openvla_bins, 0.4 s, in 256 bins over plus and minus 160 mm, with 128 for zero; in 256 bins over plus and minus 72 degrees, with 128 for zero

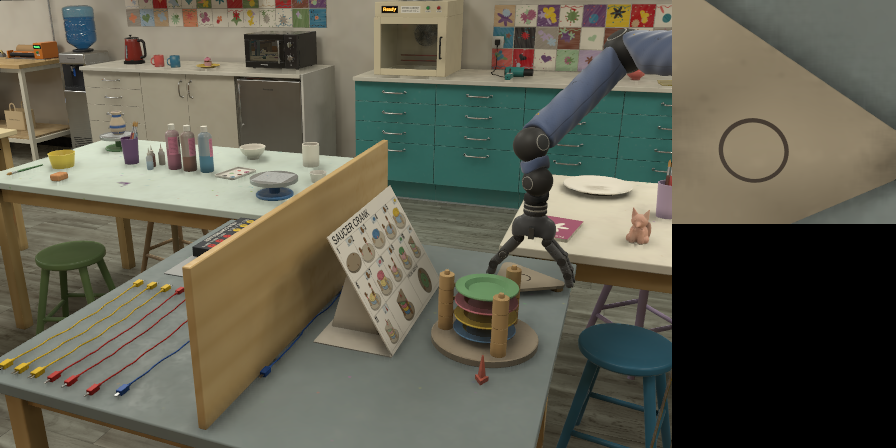R 521 138 1831, 2 94 34, 92 11 -38, 152, tips 0 -103 170, 15 104 170, -15 102 171. Base. Camera 786, -2 -94 -34

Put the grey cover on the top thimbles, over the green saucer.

128 134 130 127 128 128 254 128 132 130 128 124 130 128 123 131 128 128 128
